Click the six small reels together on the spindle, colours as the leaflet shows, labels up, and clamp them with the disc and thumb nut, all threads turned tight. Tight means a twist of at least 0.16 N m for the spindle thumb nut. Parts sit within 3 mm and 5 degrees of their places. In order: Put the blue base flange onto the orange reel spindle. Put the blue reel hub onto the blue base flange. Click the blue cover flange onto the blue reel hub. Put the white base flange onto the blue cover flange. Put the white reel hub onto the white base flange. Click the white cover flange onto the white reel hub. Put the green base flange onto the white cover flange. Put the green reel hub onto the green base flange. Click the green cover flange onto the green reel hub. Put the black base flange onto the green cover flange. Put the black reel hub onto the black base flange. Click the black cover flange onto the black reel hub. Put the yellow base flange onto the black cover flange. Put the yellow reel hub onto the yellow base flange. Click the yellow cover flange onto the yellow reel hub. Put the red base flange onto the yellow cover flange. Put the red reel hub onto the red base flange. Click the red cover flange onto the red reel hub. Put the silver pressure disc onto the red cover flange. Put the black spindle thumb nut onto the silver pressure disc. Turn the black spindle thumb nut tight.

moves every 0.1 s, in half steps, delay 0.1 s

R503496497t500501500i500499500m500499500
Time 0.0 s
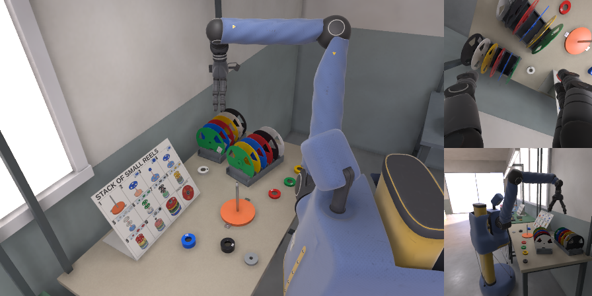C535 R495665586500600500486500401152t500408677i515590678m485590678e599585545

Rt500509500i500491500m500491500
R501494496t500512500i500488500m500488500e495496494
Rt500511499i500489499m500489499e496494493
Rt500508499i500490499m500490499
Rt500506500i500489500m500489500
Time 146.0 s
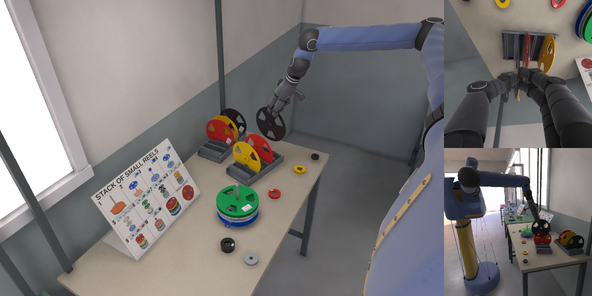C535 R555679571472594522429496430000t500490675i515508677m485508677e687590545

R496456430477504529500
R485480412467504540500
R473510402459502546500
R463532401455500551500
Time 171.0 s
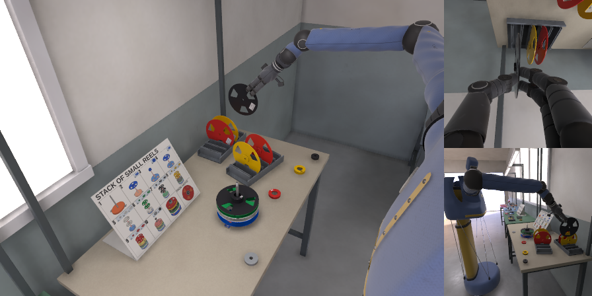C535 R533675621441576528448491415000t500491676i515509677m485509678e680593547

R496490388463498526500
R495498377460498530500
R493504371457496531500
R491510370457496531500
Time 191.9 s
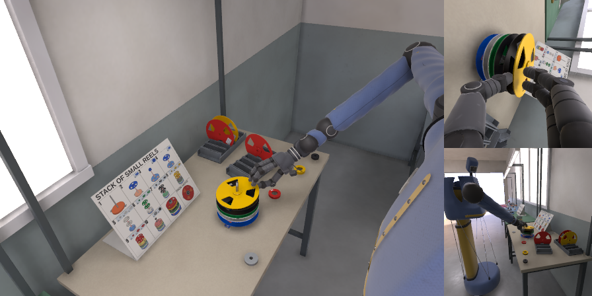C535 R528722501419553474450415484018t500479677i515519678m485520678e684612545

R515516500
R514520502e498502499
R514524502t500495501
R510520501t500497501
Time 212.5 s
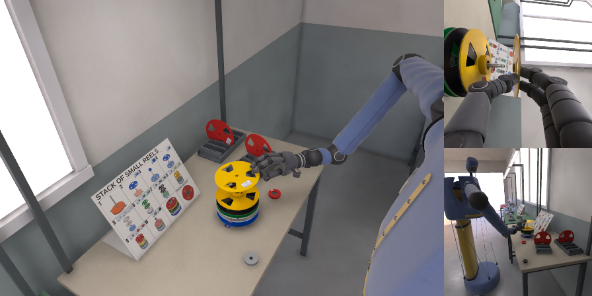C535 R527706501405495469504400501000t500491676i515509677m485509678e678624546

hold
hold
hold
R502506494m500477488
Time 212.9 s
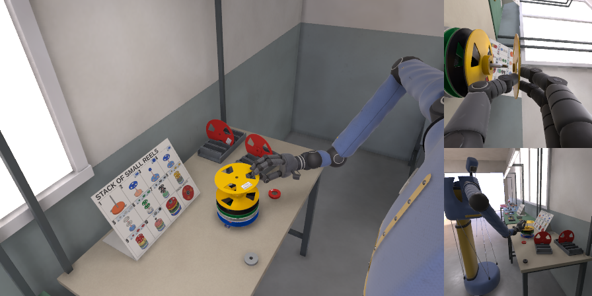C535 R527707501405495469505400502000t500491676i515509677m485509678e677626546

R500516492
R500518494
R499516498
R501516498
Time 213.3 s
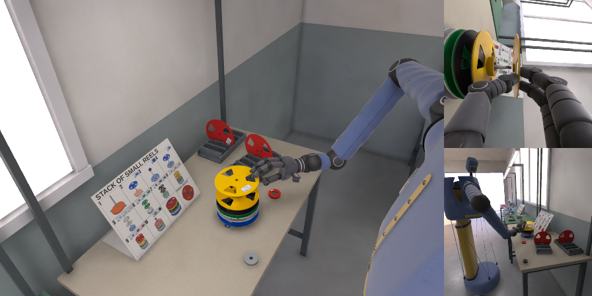C535 R527710500405495469505400502000t500491676i515509677m485509677e675628546

R501516496
hold
hold
hold
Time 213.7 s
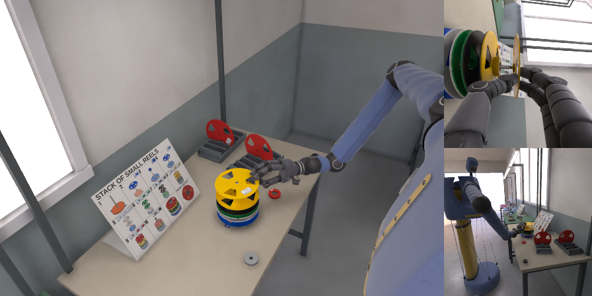C535 R527713500405495469505400502000t500491676i515509677m485509677e673630546

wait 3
R501498498
hold
R501498498
hold
hold
R501498496t500520489i500483492m500482491
R501500496t500507497i500494498m500494498
R501500498t500499500i500501500m500501500
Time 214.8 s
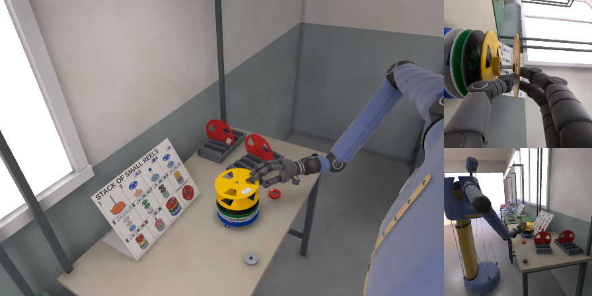C535 R527714500405495469505400502000t500490676i515509677m485509678e673630546

Rt500498500i500502500m500502500
Rt500497500i500503500m500503500
Rt500497499i500503499m500504499
Rt500492500i500508500m500507500
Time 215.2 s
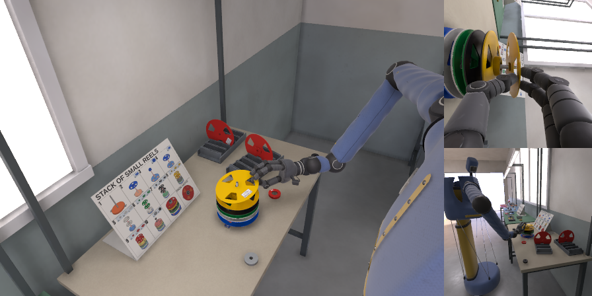C535 R527714500405495469505400502003t500487676i515512678m485513678e673630546

R501498496501500496500i500507500
R499500496504500487500
R495500496507500475500m500502500
R493504496513500462500e550452494
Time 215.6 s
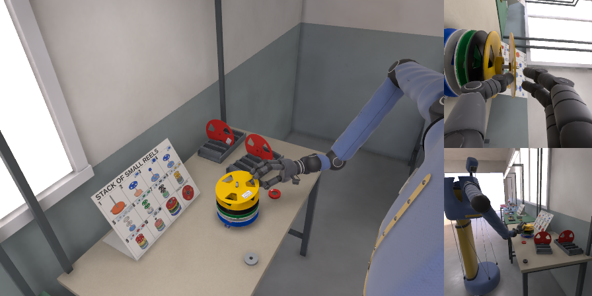C535 R527715500405501469499400500017t500480676i515519678m485519678e675628546

R493508496516500453500
R493510494517500449500
R492512493518500447500
R497510495516498455500
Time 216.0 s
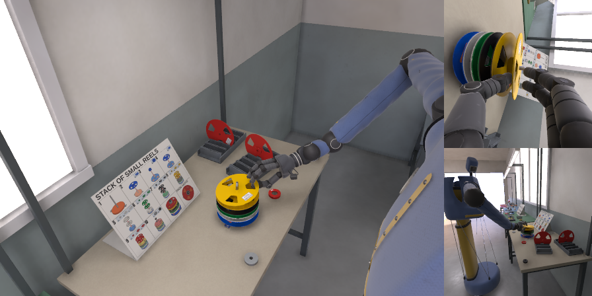C535 R525718500411534471467406490018t500479676i515520678m485519678e683618545

R504506499510498467500
R513502504506500481500
R522500504
R524502503
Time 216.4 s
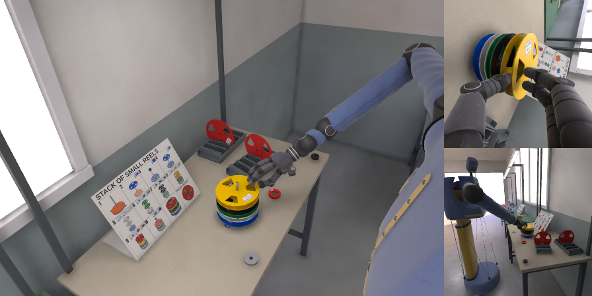C535 R527721500419553474449415484018t500479676i515520678m485520678e684613545

R522506502
R520508504
R519510506
R514508502
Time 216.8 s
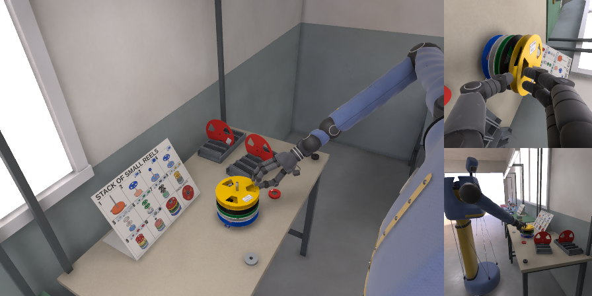C535 R531722502420553474449415484018t500479676i515520678m485520678e688613544

hold
hold
hold
R506488500509492498500t500497500i500503500m500503500
R512480502518484497500
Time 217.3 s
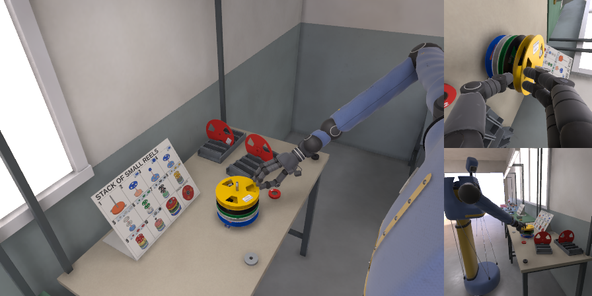C535 R533723502420553474449415484018t500479676i515520678m485520678e689613544

R520466504527476493500
R520460504536470492500
R508460500543464490500
R493466489545460488500
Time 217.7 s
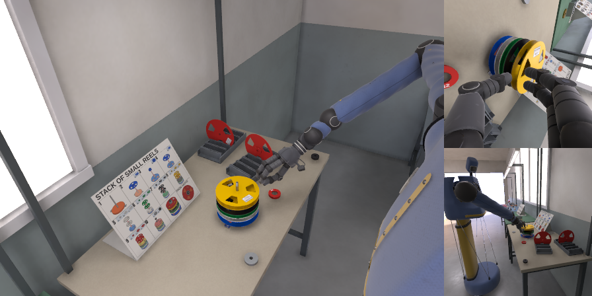C535 R536718503426561472451422461023t500476676i515523678m485522678e693609542

R468476480545460488500e436484525
R454486474546460487500e404478534
R445488469548460487500
R446488465548460487500
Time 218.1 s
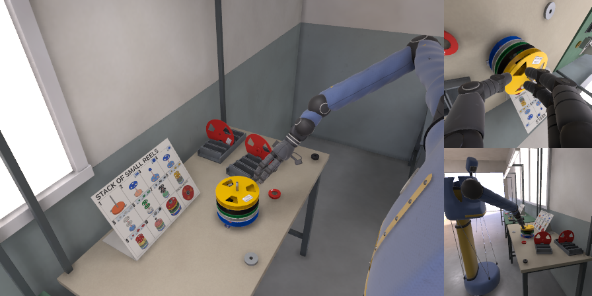C535 R533714501437573474461441430024t500476676i515523678m485522678e681606547

R448488464547460489500
R447490467545462490500
R444496477534472491500
R441502489523482494500e393480508
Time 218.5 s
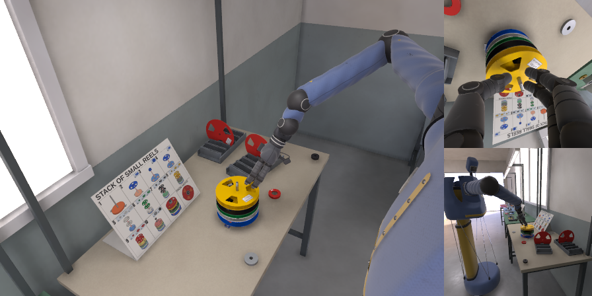C535 R521712495450585485485475404024t500476676i515523678m485522678e656601552

R442508497511492497500
R449512502
R466514500
R485518500
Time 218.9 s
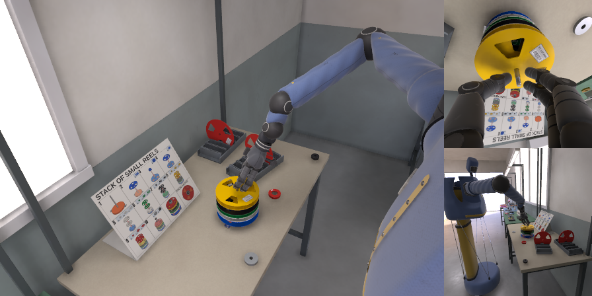C535 R510714494454588490492485401024t500476676i515523678m485522678e637599553

R497518497
R501514498
R499514496t500499501
R499518496
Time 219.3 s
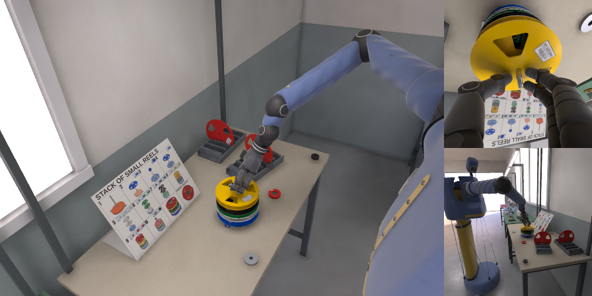C535 R507718495454588490492485401023t500477676i515523678m485522678e635601553

R499518496
Rt500500501m500499499
Rt500503500i500497500m500496499
Rt500504499i500495499m500495499
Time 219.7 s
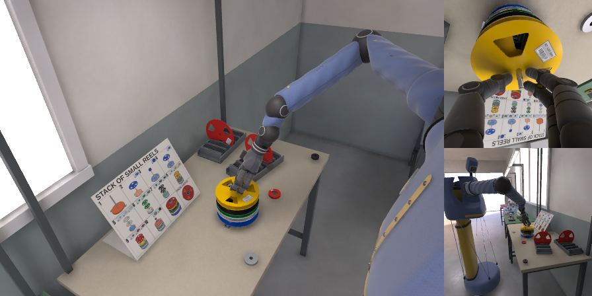C535 R507718495453588491492486401022t500478675i515524677m485522677e634601553

R501514496t500504499
R502498494
R501474496
R499440496500500500500t500499500i500498500m500502500
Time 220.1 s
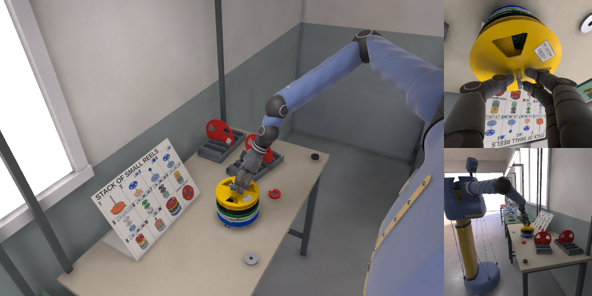C535 R507718495454588490492485401015t500482674i515520677m485517677e634601553

R502416499t500499502i500500501m500499501e519458499
R509424505501502498500t500500502i500499501e519460499
R514444517501506498500i500498501e525474499
R527464542501514496500t500499500i500501500m500501500e546484499
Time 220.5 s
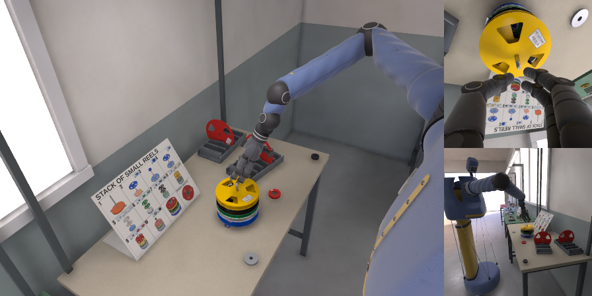C535 R508705495454588491491485402015t500481676i515519677m485517678e638595553

R540476568502520494500t500504498i500497499m500497499e559492499
R553482589502526494500t500501500i500498500m500500501e574496497
R560484599502530494500t500503500i500498500m500498500e581496495
R565490605502530492500t500508497i500494498m500494498e573504493
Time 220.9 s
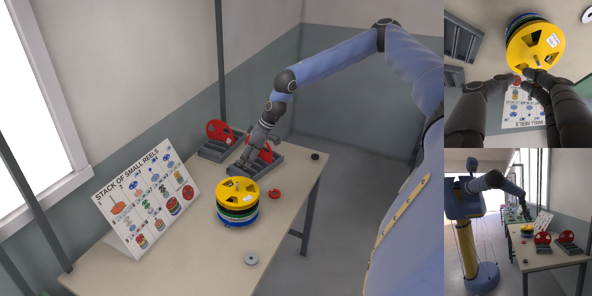C535 R517699512456590498475486404011t500483676i515517677m485516678e649592552

R564488607505530491500t500499501i500500501m500501500e569500492
R562490606505532491500i500501501m500502501
R562492606503534490500
R562490606502532492500
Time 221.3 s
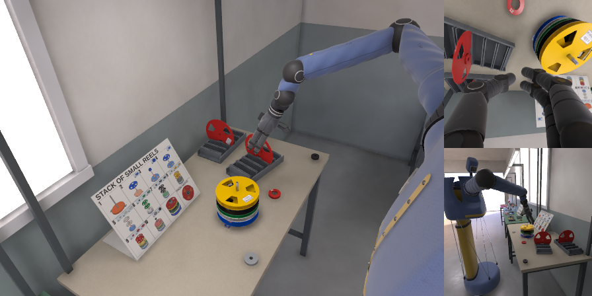C535 R531698535462592509454489412010t500483676i515516678m485516678e664592551

R563490604504530493500e549502490
R557492594504528493500e536498492
R545492578504526493500
R533494558504518495500
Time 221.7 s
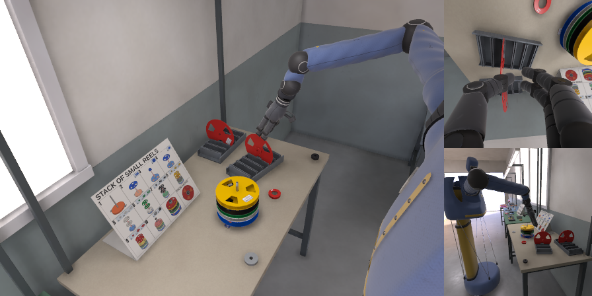C535 R543696557469593517436493424011t500482677i515516678m485516678e675593548

R522494538503512497500
R511494518
R503496503
hold
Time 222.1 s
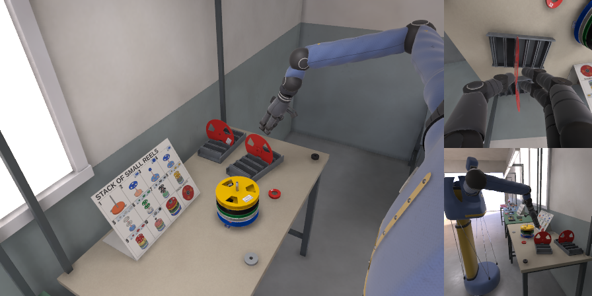C535 R547696564472594521430495429011t500482677i515516678m485516678e677593548

hold
hold
R496514501501502498500
R491532503
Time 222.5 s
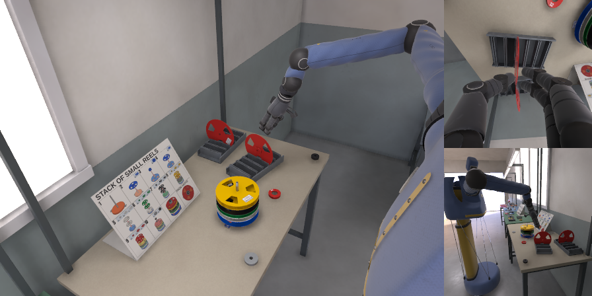C535 R547696564472594521430495429011t500482677i515516678m485516678e677593548

R486546506
R484550510502500499500
R488544507e473508507
R490534505e480502504
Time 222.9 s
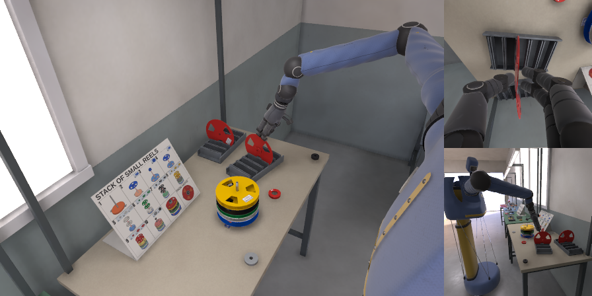C535 R544707567474594522429497429011t500482677i515516678m485516678e672595549

R493526504
R496522505
R498512501
hold
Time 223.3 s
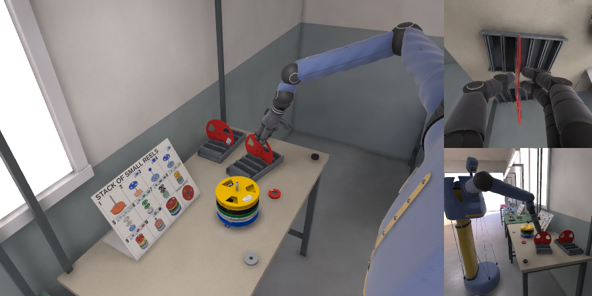C535 R543712568474594522429497429011t500482677i515516678m485516678e668595550

hold
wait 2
R501498498t500505500i500497500m500496500
R501500498i500496500m500495500
Rt500505500i500496500m500495500
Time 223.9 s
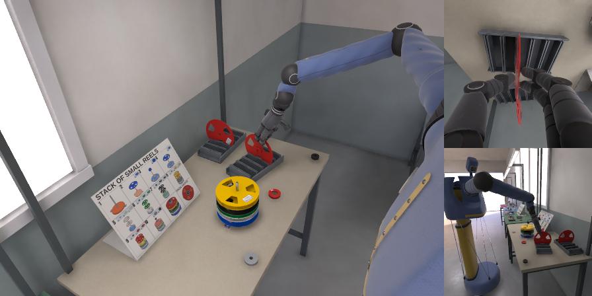C535 R543713568474594522429497429007t500485677i515515678m485515678e668596550

Rt500505500i500496500m500495500
Rt500505500i500496500m500495500
Rt500500499i500495501m500499500
Rt500506498i500497499m500495498
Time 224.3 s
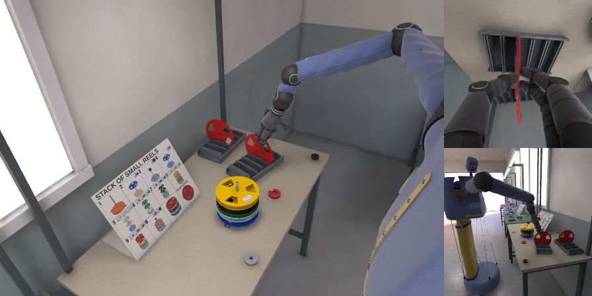C535 R543713568474594522429497429000t500489677i515511678m485511679e668596550

R501494498t500518491i500489494m500486493
R501478496t500528485i500482490m500479490
R504454493t500529483i500478489m500476488
R510428486
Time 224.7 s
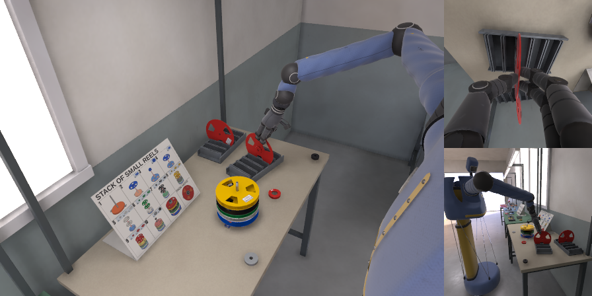C535 R543712568474594522429497429000t500491676i515510678m485510678e668595550

R513410483
R515388477e523472492
R518376476
R517382478
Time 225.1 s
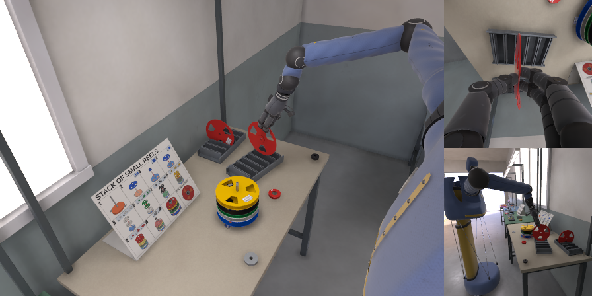C535 R546691565473594522430496429000t500491676i515510677m485509678e674592549

R515400479
R507430477495502503500
R499458468488502511500
R492486452477502522500
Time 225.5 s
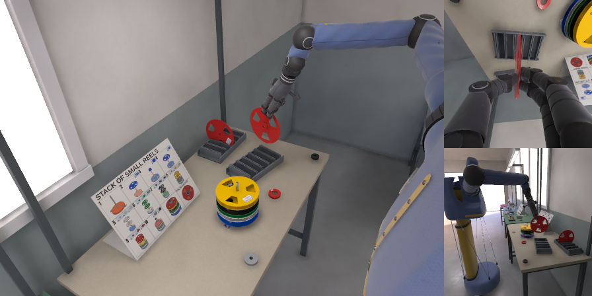C535 R548674561472593521429495430000t500491676i515510677m485509678e679588547

R483502437469502534500
R481516423462502545500
R477524416458504550500
R474528411455504553500
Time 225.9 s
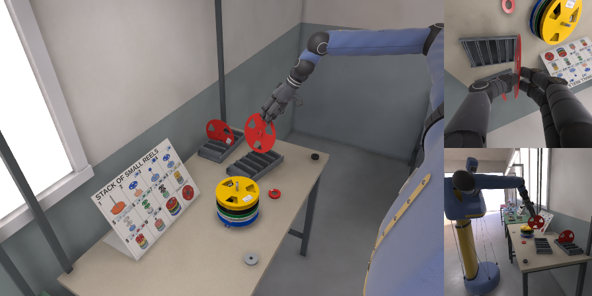C535 R544674549452588504432466435000t500491676i515510677m485509678e693595543

R473532410455502553500
R475532417455502551500
R475534422458502550500
R479536425461502547500
